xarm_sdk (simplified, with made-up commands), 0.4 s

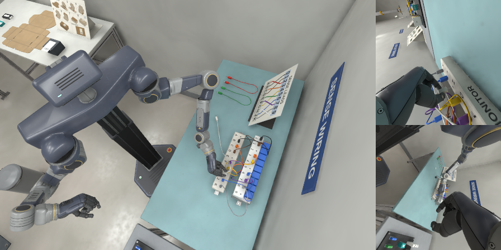R 281 -302 348, 56 10 -82, -18 98 0, 14, tips 15 26 124, 15 68 125, 6 43 74, -10 40 66, -22 39 59. L 529 242 83, 82 32 -47, -34 94 5, 1, tips 18 -35 124, 16 -59 126, 6 -45 62, -10 -43 56, -22 -42 51. Base. Camera 664 17 1222, -39 23 -89, 69 71 -12
right.set_servo_cartesian([280.8, -302.3, 347.6, -179.9, 34.9, -169.7])
right.set_gripper_position(127)
right.move_thumb(15.1, 26.3, 124.3)
right.move_index(15.5, 67.9, 125.3)
right.move_middle(6.1, 43.3, 74.2)
right.move_ring(-9.6, 40.5, 66.0)
right.move_little(-21.6, 39.2, 59.5)
left.set_servo_cartesian([529.0, 241.8, 82.8, 174.3, 61.7, -165.0])
left.set_gripper_position(13)
left.move_thumb(17.5, -35.5, 124.2)
left.move_index(15.7, -58.6, 125.7)
left.move_middle(6.3, -45.3, 62.4)
left.move_ring(-10.1, -42.8, 55.6)
left.move_little(-21.9, -42.0, 50.8)
base.move(0.0, 0.0, 0.0)

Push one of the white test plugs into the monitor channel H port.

right.set_servo_cartesian([280.9, -302.3, 347.7, -180.0, 34.9, -169.8])
right.set_gripper_position(125)
right.move_thumb(15.3, 25.9, 124.2)
right.move_index(15.4, 67.6, 125.1)
right.move_middle(6.1, 43.2, 74.2)
right.move_ring(-9.7, 40.4, 65.7)
right.move_little(-21.1, 39.3, 59.1)
left.set_servo_cartesian([528.1, 242.7, 75.7, 172.1, 61.2, -166.9])
left.set_gripper_position(0)
left.move_thumb(18.3, -45.6, 121.2)
left.move_index(17.7, -46.6, 121.7)
left.move_middle(6.3, -45.0, 62.6)
left.move_ring(-10.6, -42.3, 55.7)
left.move_little(-21.3, -41.3, 51.0)
